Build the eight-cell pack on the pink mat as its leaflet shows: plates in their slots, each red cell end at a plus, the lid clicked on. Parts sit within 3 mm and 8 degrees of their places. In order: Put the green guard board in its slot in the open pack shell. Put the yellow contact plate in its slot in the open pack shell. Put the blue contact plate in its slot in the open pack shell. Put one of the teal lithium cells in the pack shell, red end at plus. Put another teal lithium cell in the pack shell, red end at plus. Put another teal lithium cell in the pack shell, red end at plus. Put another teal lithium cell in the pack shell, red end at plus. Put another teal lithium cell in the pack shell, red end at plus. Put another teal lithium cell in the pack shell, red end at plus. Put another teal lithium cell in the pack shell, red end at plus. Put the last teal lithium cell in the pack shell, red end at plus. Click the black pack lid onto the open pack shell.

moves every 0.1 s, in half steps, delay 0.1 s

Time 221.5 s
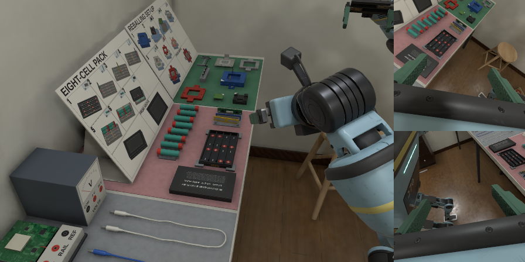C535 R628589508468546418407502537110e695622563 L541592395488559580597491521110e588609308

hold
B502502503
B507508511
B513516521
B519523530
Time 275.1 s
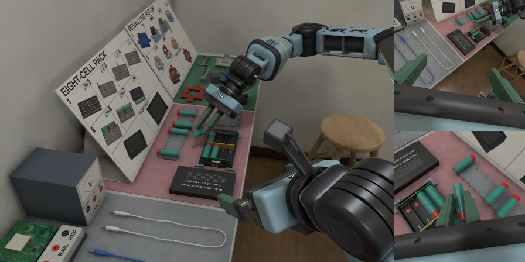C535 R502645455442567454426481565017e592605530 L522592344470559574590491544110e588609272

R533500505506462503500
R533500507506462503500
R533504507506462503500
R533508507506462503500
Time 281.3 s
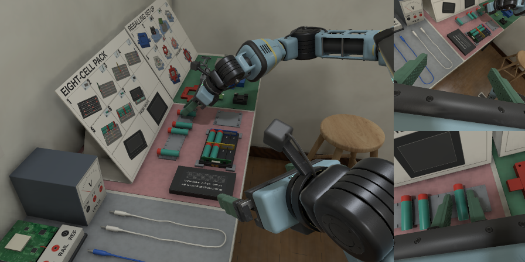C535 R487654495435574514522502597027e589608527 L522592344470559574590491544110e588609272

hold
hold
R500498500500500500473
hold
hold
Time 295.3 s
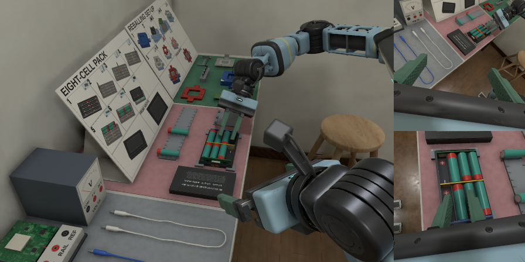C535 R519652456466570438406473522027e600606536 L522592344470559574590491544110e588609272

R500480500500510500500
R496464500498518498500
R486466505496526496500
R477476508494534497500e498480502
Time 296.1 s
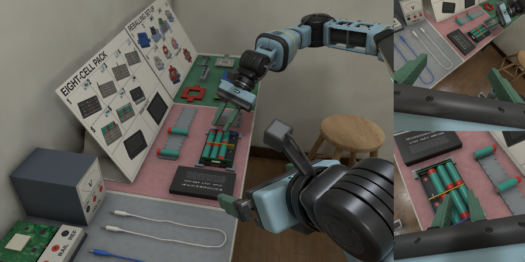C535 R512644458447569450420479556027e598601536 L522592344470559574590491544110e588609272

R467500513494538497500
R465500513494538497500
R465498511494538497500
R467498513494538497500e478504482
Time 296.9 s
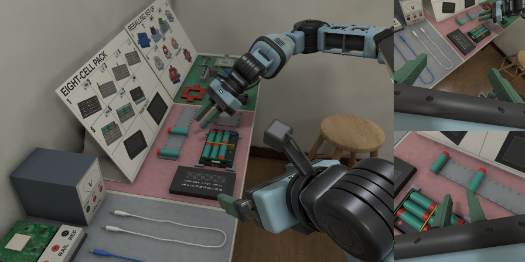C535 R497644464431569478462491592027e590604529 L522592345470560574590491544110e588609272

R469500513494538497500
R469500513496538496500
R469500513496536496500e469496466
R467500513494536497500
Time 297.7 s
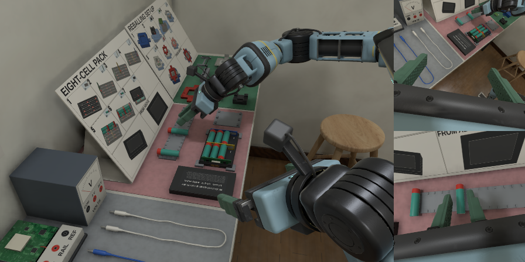C535 R483646469433573510516501599027e578606514 L522592344470560574590491544110e588609272

R492508503500510500500
hold
R500500500500500500500
hold
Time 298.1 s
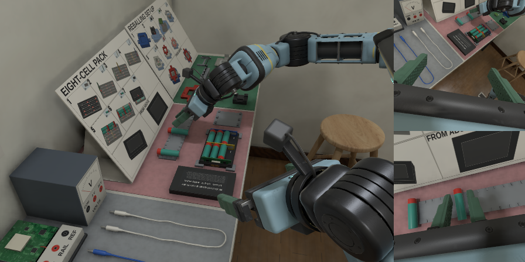C535 R482647470434574514522501597027e577607512 L522592344470559574590491544110e588609272

hold
R498504496
R497508490
R499512492
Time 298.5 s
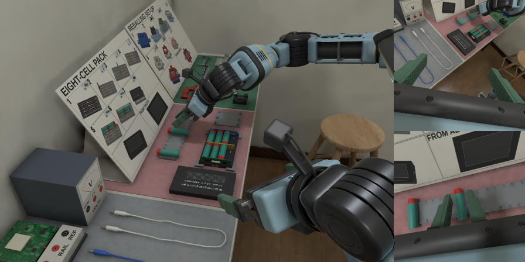C535 R482648469434574514522501598027e577607511 L522592344470559574590491544110e588609272

R500514498
R500520500
R500524500
R500520500
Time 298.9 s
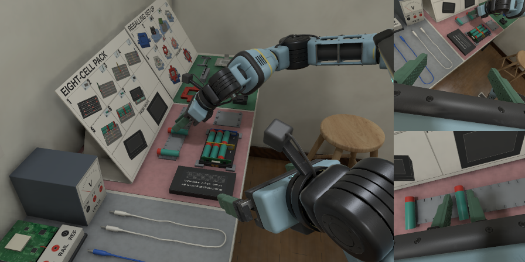C535 R482652469434574514522501598027e577609510 L522592344470559574590491544110e588609272

R500512500
R500506500
hold
hold
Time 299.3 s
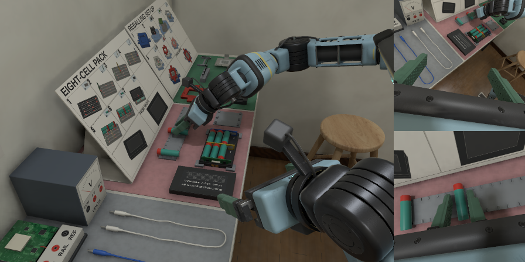C535 R481654469434574514522501598027e577610510 L522592344470559574590491544110e588609272

R500500500500500500473
hold
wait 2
R500498500
R502480500500492500500
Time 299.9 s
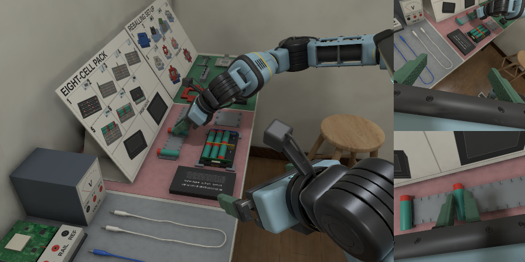C535 R481654469434574514522501598017e577610510 L522592344470559574590491544110e588609272

R504460496502482502500
R511460489504472504500
R520474480504466504500
R528486478504464504500e521486534
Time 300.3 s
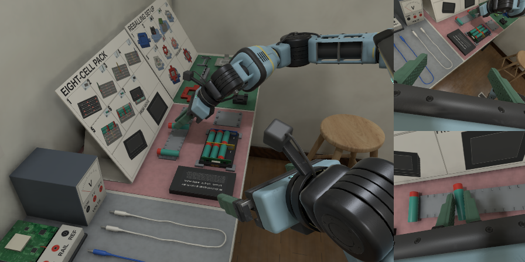C535 R483647467431572505507499600017e580607516 L522592344470559574590491544110e588609272

R532492473504462504500
R532496473506462503500
R532500473506462503500
R534500471504464502500
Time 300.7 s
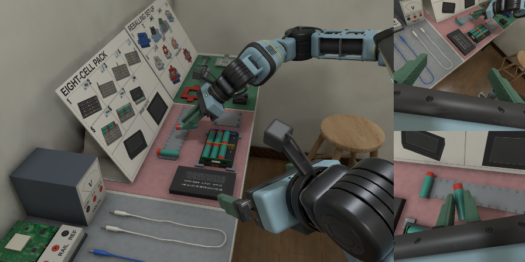C535 R490645461430570488478494597017e585605523 L522592344470559574590491544110e588609272

R534500471504464502500
R534500473504462504500
R534500473504462504500
R534500473506464503500
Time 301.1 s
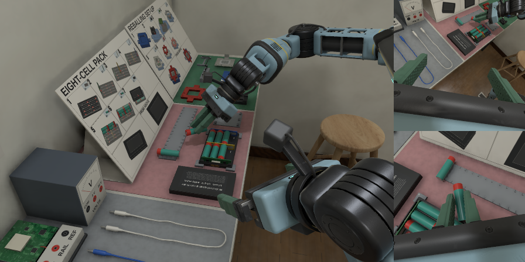C535 R499645454435569469449490585017e588605527 L522592345470559574590491544110e588609272

R534498473506464503500
R536500473504462504500e509482513
R536500473504462502500e507486509
R536500473504462502500e507490507
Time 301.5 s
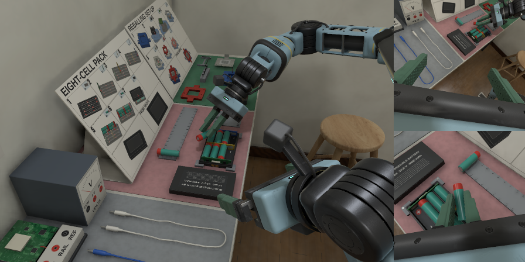C535 R506645449442569457430485570017e590602530 L522592344470559574590491544110e588609272

R534500473504462504500
R534500473506462503500
R536502473506464503500
R536504473504464504500
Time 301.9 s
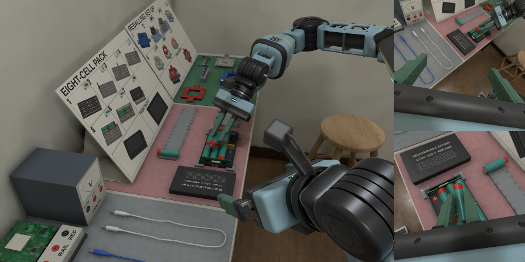C535 R513645443454569445414480547017e591601530 L522592344470559574590491544110e588609272

R536508475504464504500
R528512480504470502500
R521514484502480502500
R509508491502490502500
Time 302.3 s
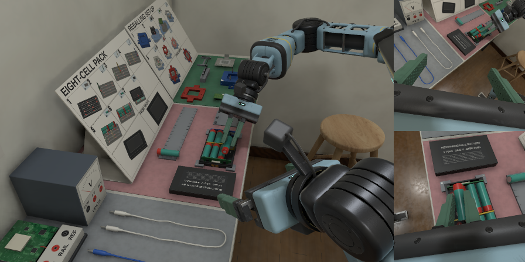C535 R520647438467570437406477524017e591603530 L522592344470559574590491544110e588609272

hold
R500500502
R500500502
hold
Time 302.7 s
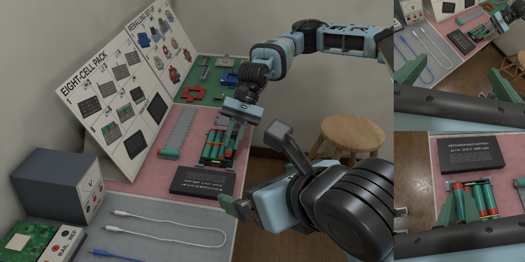C535 R521648438468571437405476522017e591603530 L522592344470559574590491544110e588609272

hold
R500502498
R500506498
R502514498
R502518500
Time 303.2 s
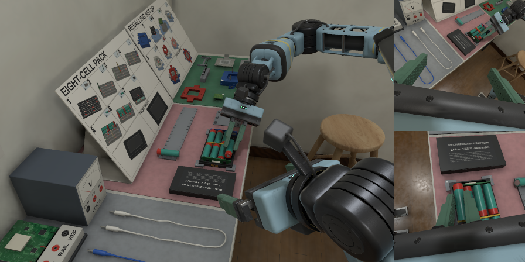C535 R521650437468571437405476522017e591604529 L522592344470559574590491544110e588609272

R500516500
R498512500
R500508500
hold
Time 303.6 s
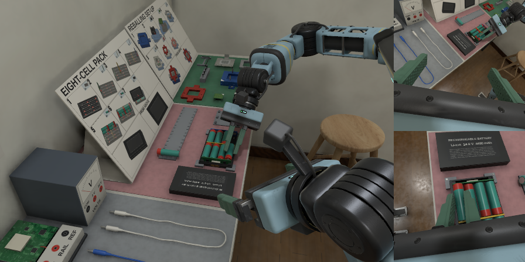C535 R521652437468570437405476522017e591605529 L522592344470559574590491544110e588609272

hold
hold
R500500500500500500515
R500500500500500500510
hold
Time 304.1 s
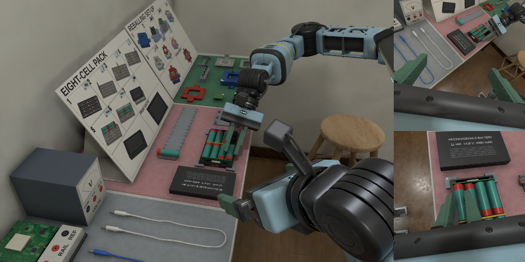C535 R521652438468570437405476522029e591605529 L522592344470559574590491544110e588609272

hold
R498490500498504498500
R498470500498512498500
R490462501498522498500e498474504
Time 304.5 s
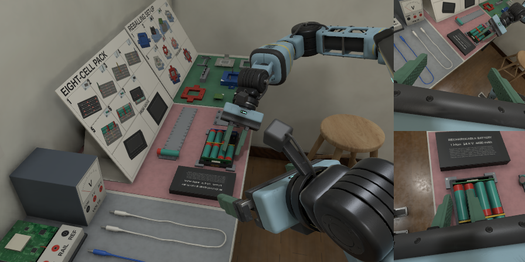C535 R521650438467570437406477525027e591604529 L522592344470559574590491544110e588609272

R478470502496532498500e496476502
R468482503494536497500
R464490503494536497500
R460494505494538497500
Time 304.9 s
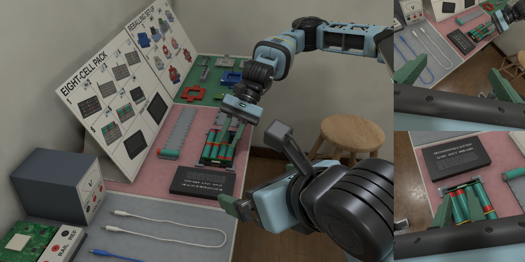C535 R516645438454569444414481547027e589601528 L522592344470559574590491544110e588609272

R460498505494538497500
R460500505496538498500
R458500505496538498500
R460498505494538497500
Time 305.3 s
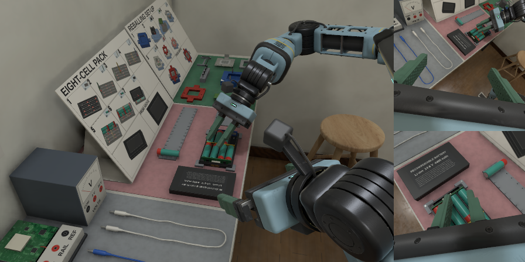C535 R506644439440569458433485573027e585604524 L522592344470560574590491544110e588609272

R460498505494538497500e478506472
R460500505494538497500e477504470
R460500505496536498500
R460500507496536498500
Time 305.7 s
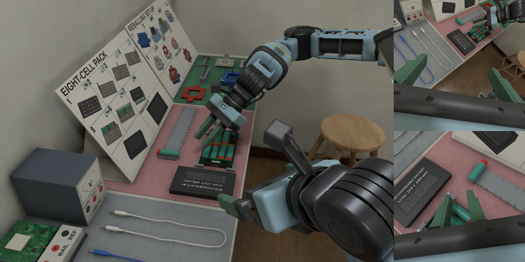C535 R498644440433569471452491587027e580606517 L522592344470560574590491544110e588609272

R462498507494538497500
R462498505494538497500
R462500505496536498500
R462500505496536498500
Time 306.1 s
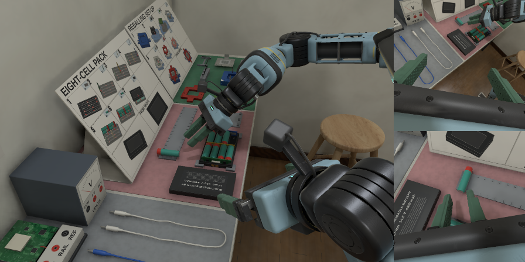C535 R490644442430570488479495598027e575607508 L522592345470560574590491544110e588609272

R462500507494538497500
R462502507494538497500e476494448
R462506505496536498500
R466508505496532498500
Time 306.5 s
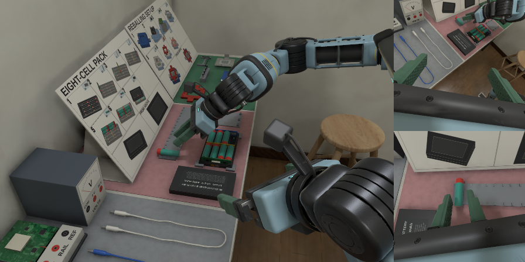C535 R481645443431572505507500600027e570607496 L522592345470560574590491544110e588609272

R474512504498524498500
R484512503498514498500
R494506500500506500500
hold
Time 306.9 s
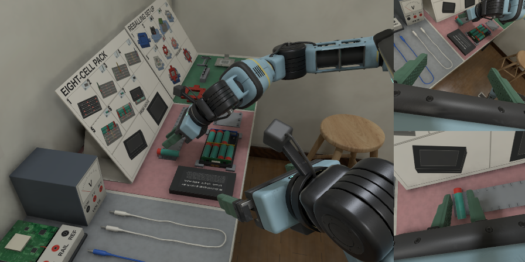C535 R476647444433573514522502597027e568607490 L522592344470560574590491544110e588609272

hold
hold
R500504494
R497506490
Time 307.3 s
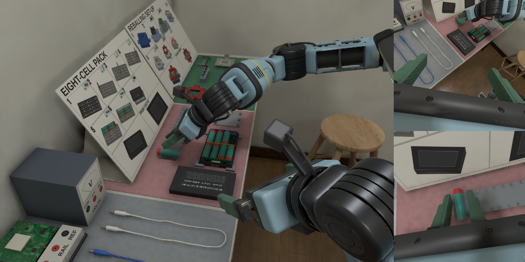C535 R476648443433573515522501597027e568607489 L522592345470559574590491544110e588609272

R497512492
R500516498
R502520500
R500522500
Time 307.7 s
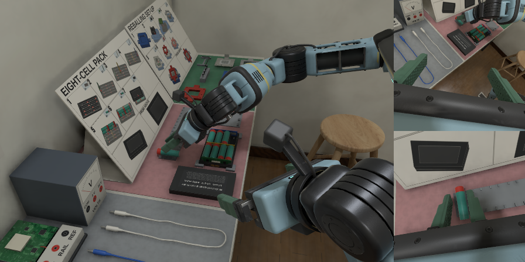C535 R476650442433573515522501597027e568609488 L522592344470559574590491544110e588609272

R500520500
R500514500
hold
hold
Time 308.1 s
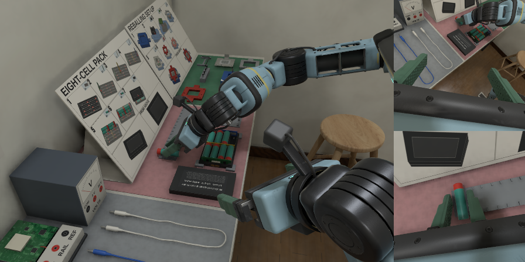C535 R476654442433573515522501597027e568611488 L522592344470559574590491544110e588609272

hold
R500500500498500500473
hold
R500500500500500500500
hold
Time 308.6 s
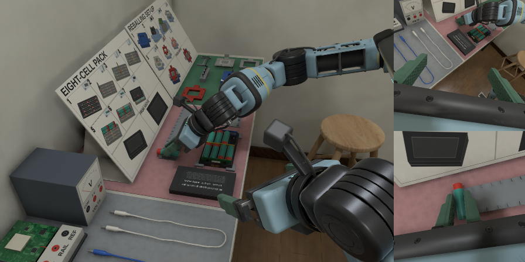C535 R476654442433573514522502597017e568611488 L522592344470559574590491544110e588609272

R500490500502494500500
R502468500502486502500
R508458503502478502500
R520468504504470502500
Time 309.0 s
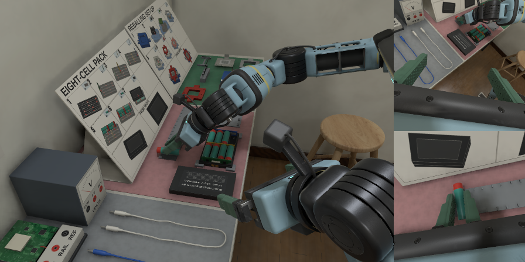C535 R476649442431572510515501599017e569608492 L522592344470559574590491544110e588609272

R531480508506464503500
R539490509504462504500
R541496511504462504500
R541500509504464504500
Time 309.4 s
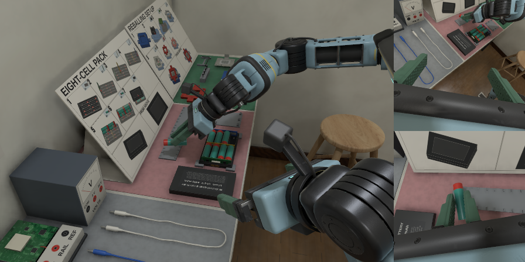C535 R484645444429570494488497599017e575608507 L522592344470559574590491544110e588609272

R541500509506464503500e531490558
R543500511506462502500
R543500511504462502500
R541500511504464504500
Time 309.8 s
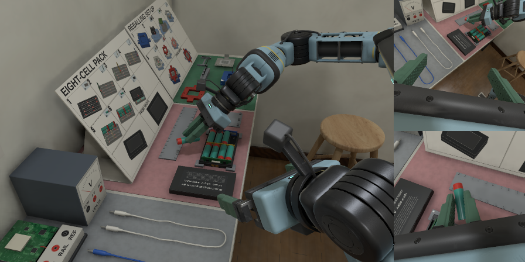C535 R493645446431569477461492592017e582606519 L522592344470559575590491544110e588609272

R543500511504464504500
R543500511504462504500
R543500513506462503500
R543500513506464503500
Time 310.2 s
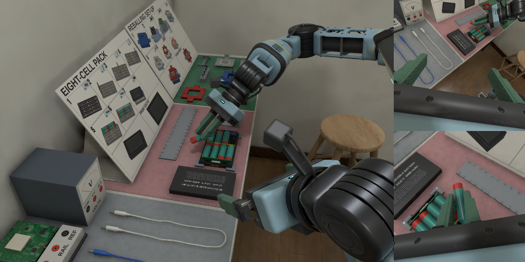C535 R503645449437567461438487577017e590604528 L522592344470559575590491544110e588609272

R543500511504464502500
R543500511504462502500e528480528
R545500510506462503500
R543500513506462503500
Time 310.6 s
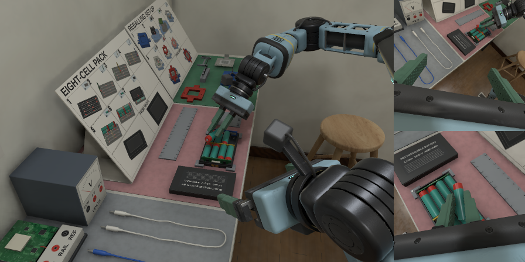C535 R513645451450568446418481554017e596600535 L522592344470559574590491544110e588609272

R545504512506462503500
R545506512504462504500
R541512511504466502500
R529514508504476502500
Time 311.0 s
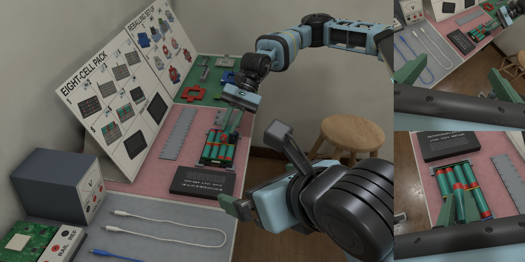C535 R522646454462568438408478531017e601602538 L522592344470559574590491544110e588609272

R518512503502484502500
hold
R500500502
hold
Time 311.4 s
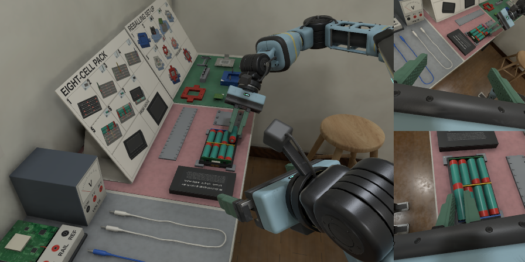C535 R525648455468569435405476522017e602603539 L522592344470559574590491544110e588609272

hold
R500502500
R498506500
R500514500
R500518500
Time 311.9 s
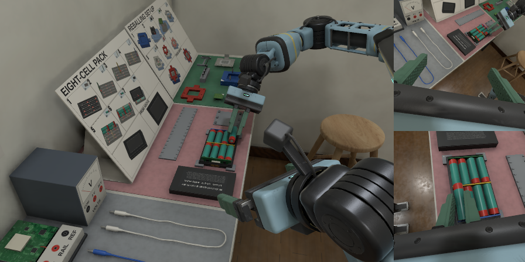C535 R525649455468569435405476522017e602603539 L522592344470559574590491544110e588609272

R500516500
R500512500
R500508500
hold
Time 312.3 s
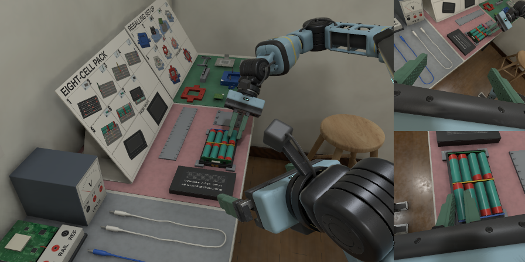C535 R525652455468569435405476522017e602605538 L522592344470559574590491544110e588609272

hold
hold
R500500500502500500540
R500500500502500500540
R500500500500500500540
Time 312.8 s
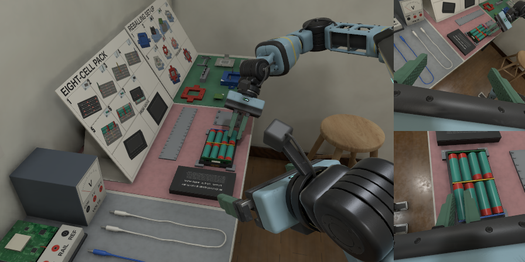C535 R525652455468569436405476522027e602605538 L522592344470559574590491544110e588609272

R500500500500500500540
R500500500500500500540
R500500500500500500540
R500500500500500500533
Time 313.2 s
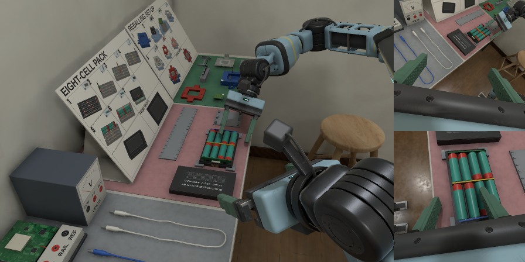C535 R525652455468569436405476522092e602605538 L522592344470559574590491544110e588609272

hold
hold
hold
R500488500498506500500
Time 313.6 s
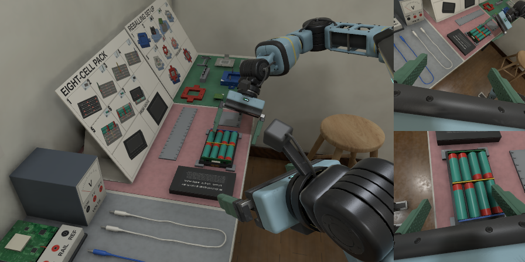C535 R525652455468569436405476522110e602605538 L522592344470559574590491544110e588609272

R498470500498514498500
R493464493496522498500
R486470481496530496500e488478495
R478480472496536496500e477480488
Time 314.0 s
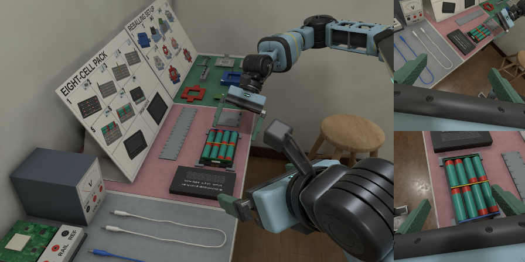C535 R524646454461568439409478534110e602601539 L522592345470559574590491544110e588609272

R473488466494536498500e470490480
R473496462494536497500
R473496464494538497500
R473496464494538497500
